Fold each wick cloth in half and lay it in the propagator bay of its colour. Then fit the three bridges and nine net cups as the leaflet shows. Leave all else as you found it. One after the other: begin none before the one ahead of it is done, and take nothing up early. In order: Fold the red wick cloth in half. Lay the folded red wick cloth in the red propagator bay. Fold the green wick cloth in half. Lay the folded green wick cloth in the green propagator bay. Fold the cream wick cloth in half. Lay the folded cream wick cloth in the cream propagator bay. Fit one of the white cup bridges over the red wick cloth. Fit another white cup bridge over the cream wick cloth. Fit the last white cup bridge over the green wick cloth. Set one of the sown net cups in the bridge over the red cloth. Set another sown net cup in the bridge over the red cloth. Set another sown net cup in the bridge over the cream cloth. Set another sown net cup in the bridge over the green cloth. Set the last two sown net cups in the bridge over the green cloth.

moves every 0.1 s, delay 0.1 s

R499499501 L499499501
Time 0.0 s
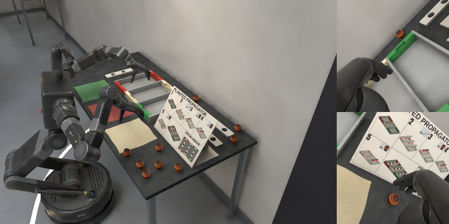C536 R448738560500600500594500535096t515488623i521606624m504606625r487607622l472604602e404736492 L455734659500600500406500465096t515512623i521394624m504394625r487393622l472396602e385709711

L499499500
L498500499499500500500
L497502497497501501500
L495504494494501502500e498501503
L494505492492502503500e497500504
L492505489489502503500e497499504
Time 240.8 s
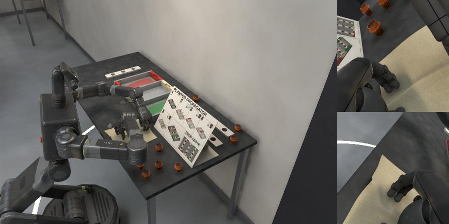C536 R428786580500600500447500585044t515517624i524577625m506577625r490540566l478539560e463730486 L461786600500600500447500585031t515476624i524430625m506430625r490460566l478461560e387753663

hold
R500500500 L499500500
R500501500 L499501500
R499502500 L499502500
R499502499 L499503499
R499502499
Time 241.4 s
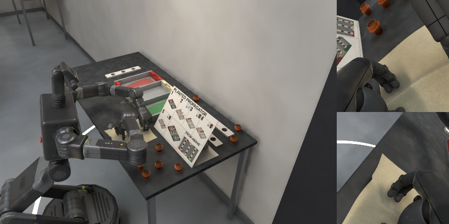C536 R428787580500600500447500585044t515517624i524577625m506577625r490540566l478539560e463731486 L461787600500600500447500585031t515476624i524430625m506430625r490460566l478461560e387754663

R499502499 L499501499
L499501500
hold
hold
Rm500501500
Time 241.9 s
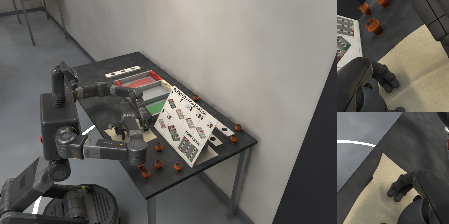C536 R428787580500600500447500585045t515517624i524577625m506577625r490540566l478539560e463731486 L461787600500600500447500585031t515476624i524430625m506430625r490460566l478461560e387754663

hold
Rt500499500
hold
Rt500502500i500498500m500498500 Lt500498500i500502500m500502500
Rt500505500i500496500m500496500 Lt500496500i500505500m500505500
hold
R499500500i500496500m500495500 Lt500496500i500505500m500505500
R499500500t500505500i500496500m500495500 L499501500t500497500i500506499m500505500
Ri500496500 Lt500497500i500507499m500505500
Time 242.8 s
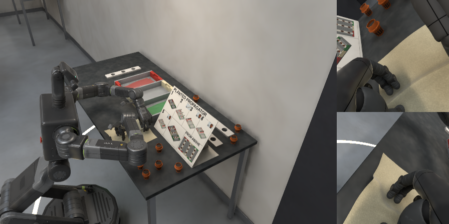C536 R428787580500600500447500585040t515518624i524573625m506573625r490540566l478539560e463731486 L461787600500600500447500585024t515473624i524432626m506435625r490460566l478461560e387754663

Rt500505500i500496500m500495500 L499500501t500497500i500501499m500505500
R499500500t500506500i500496500m500495500 Lt500497500m500505500
Ri500496500m500495500 Lt500497500m500505500
Rt500503499i500496500m500495500 L499500500t500497501m500505500
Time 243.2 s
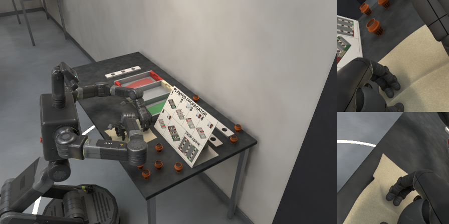C536 R428787580500600500447500585034t515519625i524568625m506568625r490540566l478539560e463731486 L461787600500600500447500585017t515469624i524434625m506440625r490460566l478461560e387754663

Rt500502499i500496500m500495500 Lt500497501i500499501m500506500
Ri500496500m500495500 Lt500496500m500506499
Rt500501500i500496500m500495500 Lt500494499m500501499
Ri500496500m500495500 Lt500494499
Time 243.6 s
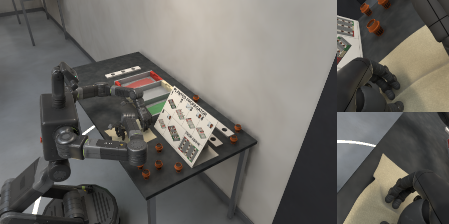C536 R428787580500600500447500585028t515520624i524564625m506562625r490540566l478539560e463731486 L461787600500600500447500585012t515466625i524432626m506444626r490460566l478461560e387754663

Ri500495500m500495500
Ri500495500m500495500 Lt500496500
Ri499494500m500495500
Ri499493500m500495500 Lt500497500
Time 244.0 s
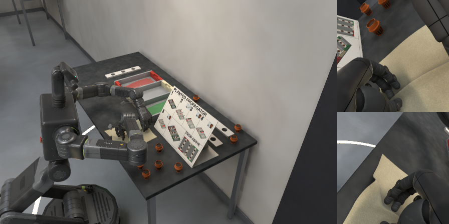C536 R428787580500600501447500585023t515520624i524561626m506556625r490540566l478539560e463731486 L461787600500600500447500585008t515460624i524432626m506444625r490460566l478461560e387754663

Ri499492499m500495500 Lt500495500
Ri499497499m500495500
Rt500504500i499495499m500499500 Lt500496500
Rt500508499i499494498m500498498r500500499l500500499 Lt500496500
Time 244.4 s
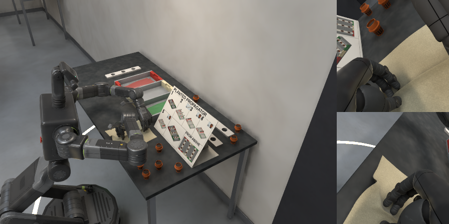C536 R428787580500600501447499585017t515521624i524556626m506550626r490540566l478539560e463731486 L461787600500600500447500585004t515457625i524432626m506443625r490460566l478461560e387754663

R500500499t500505500i500496499m500498500 L499500500t500498498i500504499m500502499r500500499
Rt500507500i500493499m500497500 Lt500493497i499507499m500505498r500500498l501500498
Rt500506501 Lt501488495i499510498m499509497r500500497l501500497
Rt500507500i500494499r500500501 Lt501488496r500500497
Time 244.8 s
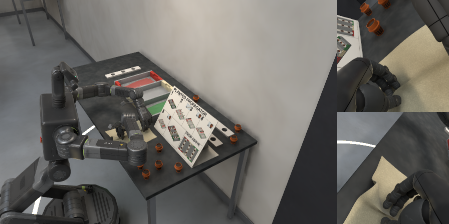C536 R428787580500600500447500585008t515527624i524553626m506548625r490540566l478539559e463731486 L461787600500600500447500585002t515456624i524433626m507443625r490460566l479461560e387754663

R499500499t500507500 Lr500500497l501500497
Rt500509499 Lr500500497
Lm500507497r500500497l501500498
Rt500508498i499497499m500498499r500500499 L499501500r500500497l500500498
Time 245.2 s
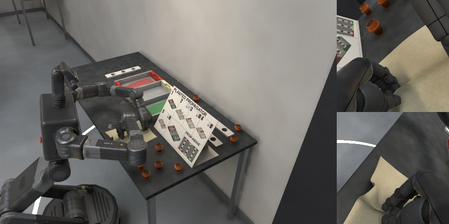C536 R428787580500600500447500585001t515531625i524547625m506547625r490540566l478539559e463731486 L461787600500600500447500585000t515456625i524437625m506444626r490460562l479461556e387754663

Rt501512497i498496499m500496498r500500497l501500498 Ll500500498
Rt501515495i498494498m499494497 L499500500r500499497l500500498
R498499500r500500497l501501497 Ll500499498
Rr500500497
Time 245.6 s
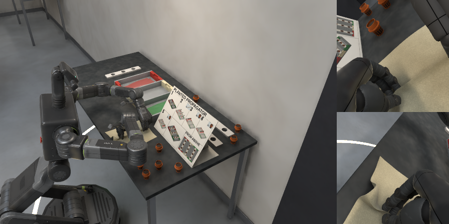C536 R428787580500600500447500585000t515533625i524547625m506547625r490540564l479539557e463731486 L461787600500600500447500585000t515456625i524437625m506444626r490460558l479461553e387754663

R499500500r500500497l501500498 Lr500499499l500499499
Rr500500497l500500498 Lr500499499l500499499
Rr500500497l500500498
Rl500500498 Lr499499499l500499499
Rr500501497l500501498 Lr499499499
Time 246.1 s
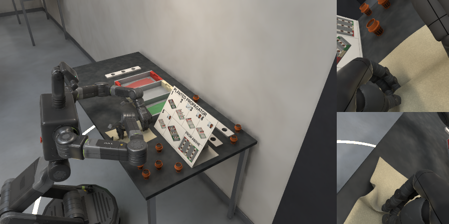C536 R428787580500600500447500585000t515532625i524545624m505546625r490540560l479540554e463731486 L461787600500600500447500585000t515456625i524437625m506444626r490459557l478459552e387754663

Rl500501498
R499499500 Lr500499499
R499498500r499501499l500501499 L499499500
R499496500l500501499 L499497500
R499495500 L499495500r500499500
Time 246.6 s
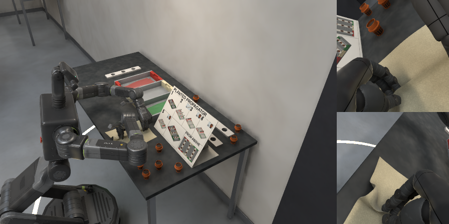C536 R428787580500600500447500585000t515532625i524545624m505546625r490541557l478541552e463731486 L461787600500600500447500585000t515456625i524437625m506444626r490458556l478458551e387754663

R499494500r500501499 L499493499
R499493499 L499492499
R499492499r500502499 L499492499
R500492500 L499492499
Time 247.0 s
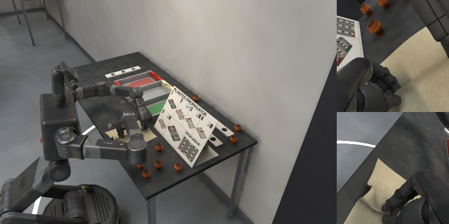C536 R428785580500600500447500585000t515532625i524545624m505546625r490542556l478542551e463730486 L461785600500600500447500585000t515455625i524438625m506444626r490457556l478458551e387753663

R500493500 L499492499
R500493500 L500492499
R499493499 L500493499
R499493499 L499493500
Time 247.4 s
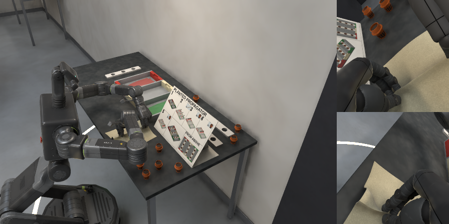C536 R428783580500600500447500585000t515532625i524545624m505546625r490543556l478542551e463729486 L461783600500600500447500585000t515455625i524438625m506444626r490457556l478458551e388752663

R499493500 L499493500
R499493500 L499493500
R499494500 L499494499
R500495499 L499495499
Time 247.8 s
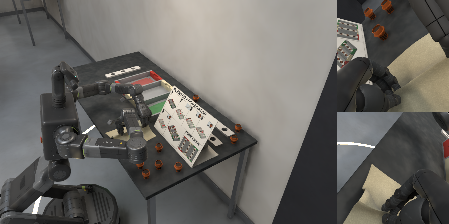C536 R428780580500600500447500585000t515533625i524545624m505546625r490543556l478542551e463728486 L461780600500600500447500585000t515455625i524438625m506444626r490457556l478458551e388751664

hold
hold
R499499500
hold
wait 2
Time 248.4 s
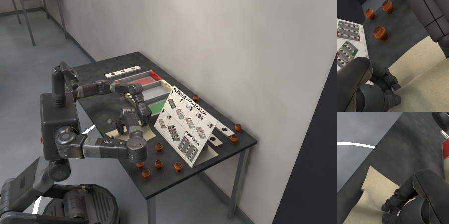C536 R428779580500600500447500585000t515533625i524545624m505546625r490543556l478542551e463727486 L461779600500600500447500585000t515455625i524438625m506444626r490457556l478458551e389751664

hold
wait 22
R499497499 L499496500
R499495499 L499494500
R499492500 L500491499
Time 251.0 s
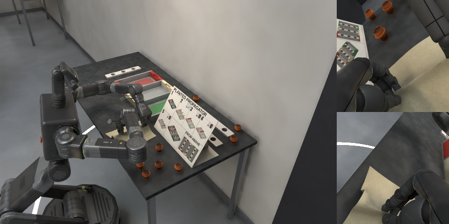C536 R428779580500600500447500585000t515533625i524545624m505546625r490543556l478542551e463727486 L461779600500600500447500585000t516455625i524438625m506444626r490457556l478458551e389751664

R499490500 L499490499
R499488500 L499488499
R499487500 L499487500
R499487500 L500487500
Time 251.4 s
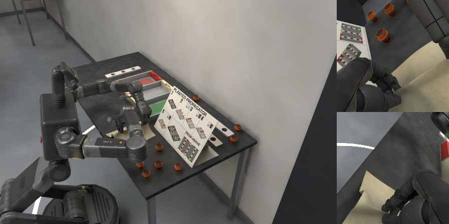C536 R428775580500600500447500585000t515533625i524545624m505546625r490543556l478542551e463726486 L461775600500600500447500585000t516455625i524438625m506444626r490457556l478458551e389749664

R499487500 L500487499
R499487499 L499487499
R499487499e500492499 L499487499
R499487499e500492499 L499486500
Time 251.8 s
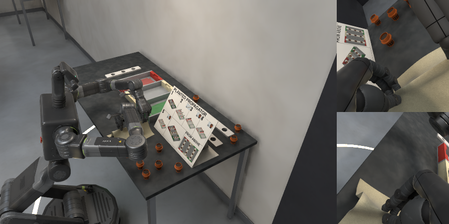C536 R428770580500600500447500585000t515533625i524545624m505546625r490543556l478542551e463724486 L461770600500600500447500585000t516455625i524438625m506444626r490457556l478458551e390747663

R499488500e500493500 L499486500
R499487500e499493502 L499486500
R499487500 L499487499
R499487500 L500487499
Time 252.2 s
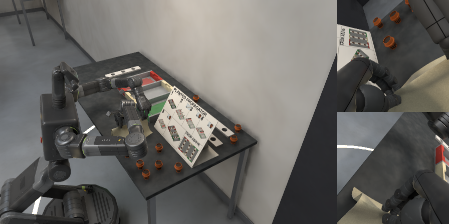C536 R428765580500600500447500585000t515533625i524545624m505546625r490543556l478542551e463720486 L461765600500600500447500585000t516455625i524438625m506444626r490457556l478458551e391745663

R499488500 L500487499
R499487500 L499487500
R499487500 L499487500
R499487501 L499487501
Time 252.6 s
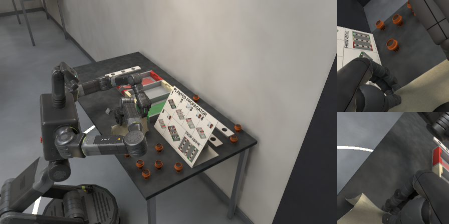C536 R428761581500600500447500585000t515533625i524545624m505546625r490543556l478542551e463718487 L461761600500600500447500585000t516455625i524438625m506444626r490457556l478458551e392742663

R499487503 L499486502
R499486504 L499486504
R499486506 L499485506
R499485507 L499485507
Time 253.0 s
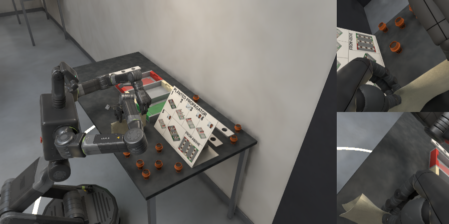C536 R428756582500600500447500585000t515533625i524545624m505547625r490543556l478542551e462716488 L461756601500600500447500585000t516455625i524438625m506444626r490457556l478458551e393740663

R499485509 L499485509
R499485510 L499486510
R499485511 L499485511
R499486511e498489512 L499485511
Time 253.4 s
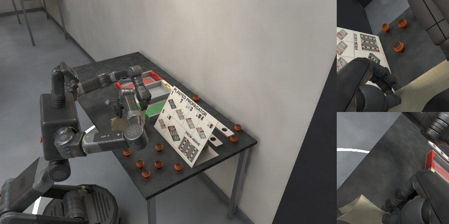C536 R428750586500600500447500585000t515533625i524545624m505547625r490543556l478542551e462713492 L461750605500600500447500585000t516455625i524438625m506444626r490457556l478458551e393737664

R499486512e498490513 L499486512
R499488514e498492516 L500487514
R500489515 L501489516
R501490517 L502491517
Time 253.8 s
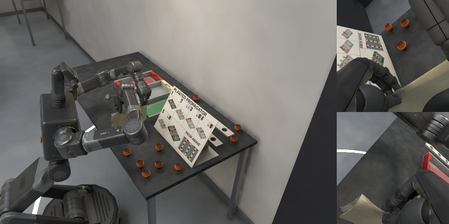C536 R428745591500600500447500585000t515533625i524545624m505547625r490543556l478542551e462710497 L461745610500600500447500585000t516455625i524438625m506444626r490457556l478458551e392734665

R502492519 L502492519e495493504
R502494520 L502493521
R502495522 L502494522
R502495522 L502495522
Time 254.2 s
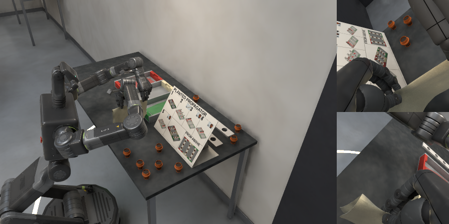C536 R429743599500600500447500585000t515533625i524545624m505547625r490543556l478542551e461708505 L462743619500600500447500585000t517455624i524438625m506445626r490457556l478458551e390732666

R503495522 L503495522
R503496522 L503495522
R503496522 L504495522
R504496522 L504496523
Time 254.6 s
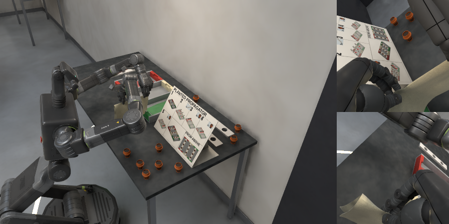C536 R430741609500600500447500585000t515533625i524545624m505547625r490543556l478542551e459708514 L463741628500600500447500585000t517454624i524438625m506445625r490457556l478458551e389731667

R504496522e493498521 L504497522
R505497521e492497522 L505497522
R505498521 L506497522
R506499521 L507498521
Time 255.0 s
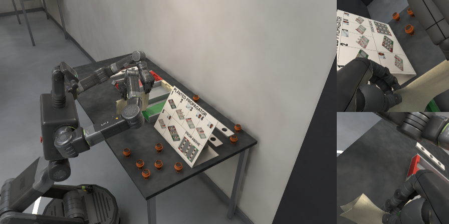C536 R433740618500600500447500585000t515533625i524545624m505547625r490543556l478542551e456707522 L465740637500600500447500585000t517454624i524438625m506445625r490457556l478458551e389730667

R506500521 L507500521
R507499521e489496521 L507499521
R507498522e487494521 L507498521
R506498521e486494523 L506498521
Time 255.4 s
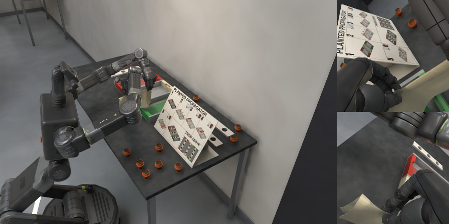C536 R436741627500600500447500585000t515533625i524545624m505547625r490543556l478542551e453707531 L468741646500600500447500585000t517454624i524438625m506445625r490457556l478458551e390728666

R506498521 L506498521
R506498520 L506498520
R506499518 L506499518
R505499514 L505499515
